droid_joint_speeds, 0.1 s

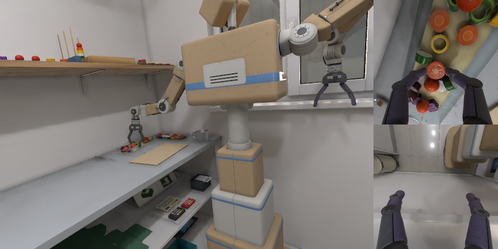R joints -31 129 13 138 -50 5 66, 248 -381 227, 0 0 -100, 0 100 0, 126, tips 0 -74 146, 0 74 147. L joints 0 34 91 58 26 -82 10, -30 766 32, -6 16 -99, 60 -78 -16, 34, tips 0 25 146, 0 -25 147. Torso joints 656. Base. Camera -919 -366 381, 79 59 -18, 57 -81 -12

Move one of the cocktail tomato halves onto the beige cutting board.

[0.00, 0.00, 0.00, 0.00, 0.00, 0.00, 0.00, 0.00, 0.000, 0.000, 0.000, 0.000, 0.000, 0.000, -0.15, -0.07, -0.18, 0.51, 0.18, -0.50, -0.01, 0.85, 0.000, 0.000, 0.000, 0.000, 0.000, 0.000, 0.000, 0.000, 0.000, 0.00]
